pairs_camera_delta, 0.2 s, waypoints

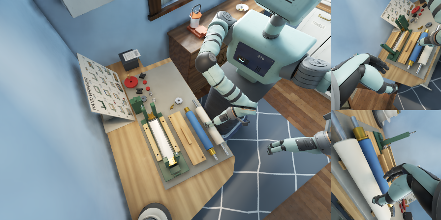R 249 68 851, -30 17 94, -86 37 -35, 52, tips 13 7 105, 18 72 106, 3 71 106. L 391 136 534, 5 46 89, 100 -6 -3, 41, tips 13 -12 105, 18 -66 106, 3 -65 105. Base. Camera 875, -6 -45 -89

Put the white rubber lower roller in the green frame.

R: position x=+2 y=+6 z=+10 grip=-1 index index_x=+0 index_y=+0 index_z=+0 middle middle_x=+0 middle_y=+0 middle_z=+0 | L: position x=+1 y=+0 z=+0 grip=+1 thumb thumb_x=+0 thumb_y=+0 thumb_z=+0 index index_x=+0 index_y=-1 index_z=+0 middle middle_x=+0 middle_y=+0 middle_z=+0 | base forward=+0 left=+0 turn_left=+0.0
